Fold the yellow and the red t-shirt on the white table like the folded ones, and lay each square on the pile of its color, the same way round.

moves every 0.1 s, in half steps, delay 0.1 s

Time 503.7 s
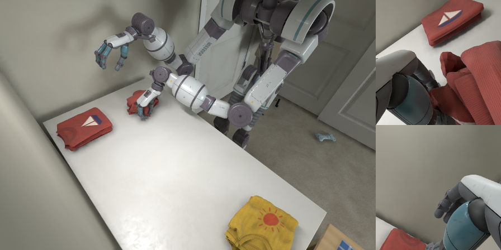C548 R416633458463587466436450441051t521522653i530593654m506594655e500683551 L450710457500600500570500571016t521463653i530427655m506426655e572675428

Lt500494500i500507500m500505500
Lt500494500i500508499m500505500
Lt500494500i500507499m500505500
Lt500493499m500505499
Lt500496499m500506500
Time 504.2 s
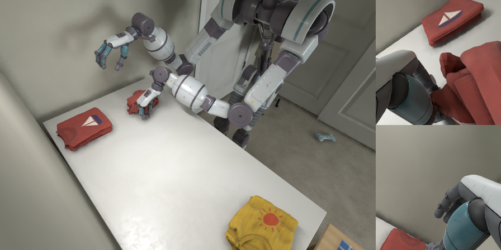C548 R416633458463587466436450441051t521522653i530593654m506594655e500683551 L450709457500600500570500571002t521457654i530435656m506434655e572675428

Lt501486496i499510497m500503499
Lt502476492i499516494m500505497
Lt504468488i499521491m501507495
hold
hold
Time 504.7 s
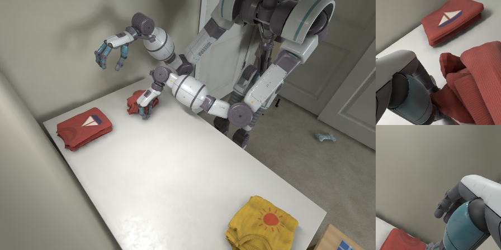C548 R416633458463587466436450441051t521522653i530593654m506594654e500683551 L450709457500600500570500571000t519455654i528436655m506439654e572675428

hold
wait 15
L502500496
L503496495
L506490492499502502500
L510482489
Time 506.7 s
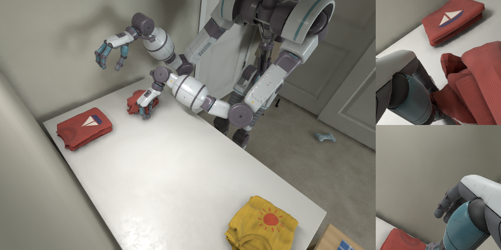C548 R416633458463587466436450441051t521522653i530593654m506594655e500683551 L450709456500600500570500571000t519455654i526436655m506439653e573675428

L513474482499504502500
L516468477499506502500
L519462471497506501500
L521456470496508503500e517486461
L521450466496510503500e518482453
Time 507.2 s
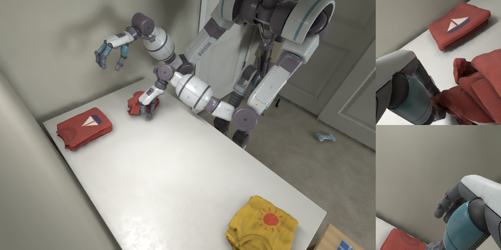C548 R416633458463587466436450441051t521522653i530593654m506594655e500683551 L454702451498600498573503568000t519455654i526436655m506439653e576674422

L521442461496510505500e521482452
L522440460496510507500e524484452
L520436459496512509500
L519434456493512510500
L517434457493512510500
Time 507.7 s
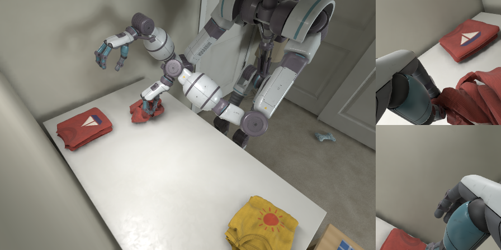C548 R416633458463587466436450441051t521522653i530593654m506594654e500683551 L460684439491599494580511559000t519455654i526436655m506439653e583669409

L515436456495514511500
L513434455495514511500e529472450
L511434454495512511500e527468451
L510434453495512511500e527470455
L510434453493512510500e527472458
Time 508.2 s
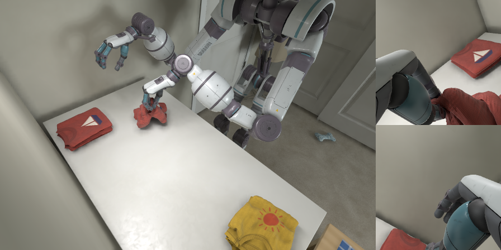C548 R416633458463587466437450441051t521522653i530593654m506594655e500683551 L463666427480597490584523549000t519455654i526436655m507439653e590663396

L507434454493512510500e526470457
L505434453494512513500
L505436453495514511500
R503500499 L505434453495514511500
R507502499 L504434455494512513500
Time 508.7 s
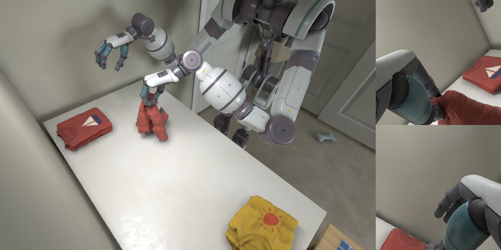C548 R416633458463587466436450441051t521522653i530593654m506594655e500683551 L464648414469594487587534536000t519455654i526436655m507439653e597655385

R513506500501496498500 L504436455496512513500e531468464
R520506501501494498500 L503436453497512514500
R528508503501494498500 L502436450497514514500
R535512502503492499500 L501436452497514514500
R538512501503492499500 L500436451497512514500
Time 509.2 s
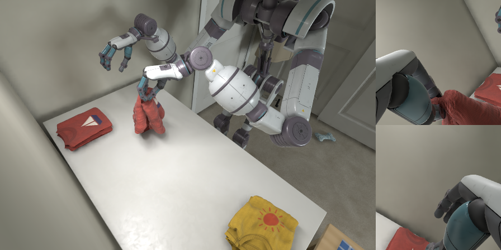C548 R421635458466587465438451438051t521522653i530593654m506594654e501684553 L464630402456589488586546524000t519455654i526436655m507439653e605646376

R538512501501492498500 L497438452497512514500
R538514501501490498500 L495436451497514516500e528468474
R538514501503490499500 L496436449497514516500e528466476
R538514499503490499500 L495436451499514515500e522466477
R538514499502492496500 L493438452499514515500
